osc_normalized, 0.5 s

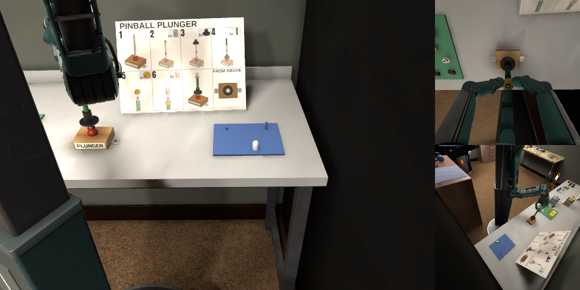R 244 294 213, 0 0 -100, 4 -100 0, 16, tips 0 -16 152, 15 9 152, -14 8 153. Base. Camera -256 -487 585, 67 46 -58, 55 -84 -2

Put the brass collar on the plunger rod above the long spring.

[0.002, 0.002, -0.076, 0.000, 0.000, 0.000, 0.99, 0.000, 0.000, 0.000, 0.005, -0.001, 0.000, 0.000, 0.000, 0.000, 0.000, 0.000, 0.000]
